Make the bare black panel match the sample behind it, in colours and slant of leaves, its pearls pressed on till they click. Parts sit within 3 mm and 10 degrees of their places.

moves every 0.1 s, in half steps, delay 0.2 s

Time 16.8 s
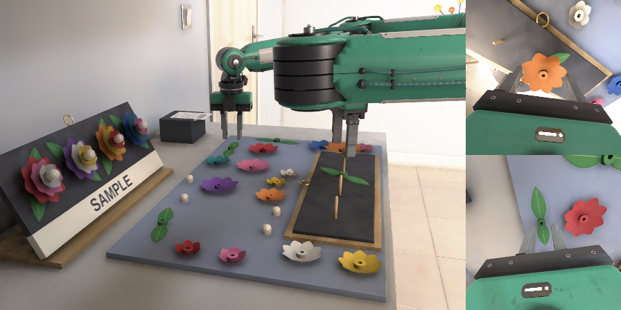C519 R499596560500600499598500479030e590527578 L563582494500600499491501600081e528524408

hold
hold
hold
hold
hold
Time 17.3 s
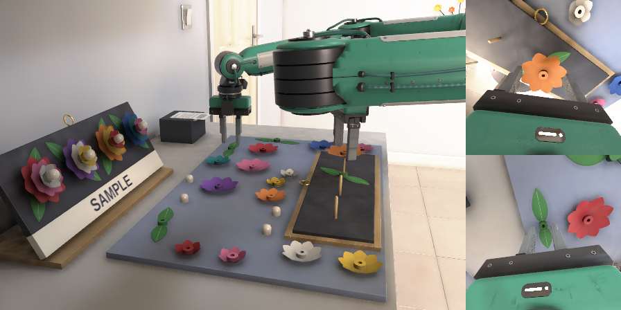C519 R499597560500600499597500477030e590528577 L563583494500600500492500600081e528525408

R501496496 L501498496
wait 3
R502500498 L502500498
R502504500 L502504498
R502508500 L502508498
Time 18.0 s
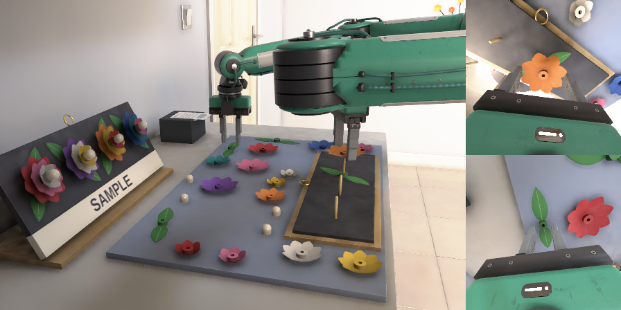C519 R499597560500600499597500477030e589528577 L563583493500600500492500600081e528525407

R502510500 L502510498
R502508500500500502500 L502510498
R502508498 L502508498
R502508498 L502508498
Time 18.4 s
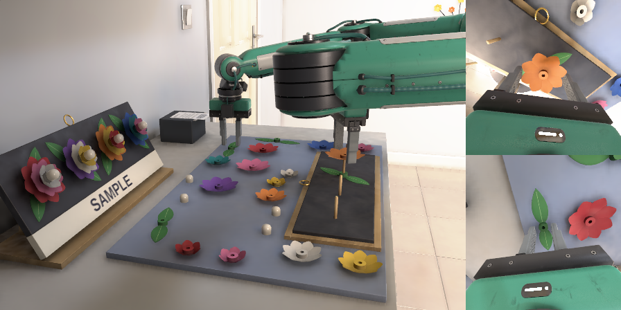C519 R499599560500600499597500477030e590529577 L563586493500600500492500600081e528526407

R502508498 L502510498
R502506498500500500484 L502510498
L502510498
L502510498
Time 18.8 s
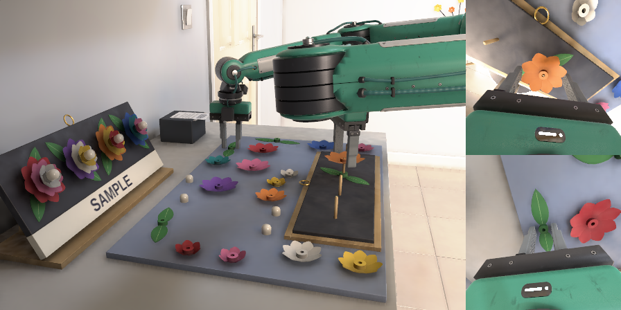C519 R499601560499600499597500477022e590530577 L563588493500600500492500600081e528528407

L502508498
L502508498
L502508498
L500510498
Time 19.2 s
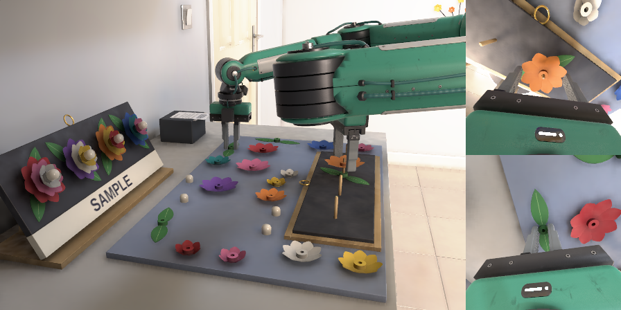C519 R499602560499600499597500477018e590530577 L563590493500600500492500600081e529529407

L500510498
L502508498
L502508498
L502508498500498500509
